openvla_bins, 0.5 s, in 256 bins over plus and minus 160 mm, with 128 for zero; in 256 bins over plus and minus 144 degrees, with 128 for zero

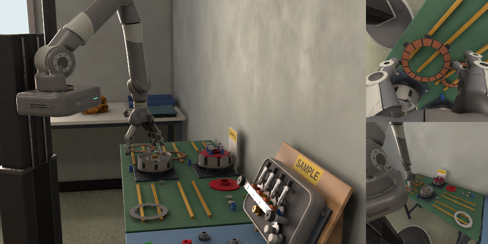R -184 109 1943, 2 97 23, 66 -18 73, 133, tips 0 -82 175, 30 95 176, 0 75 178, -30 99 175. Base. Camera 594, -1 -98 -22

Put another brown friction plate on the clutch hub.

144 77 74 128 126 128 199 128 128 128 128 128 128 128 128 128 128 127 129 128 128 128
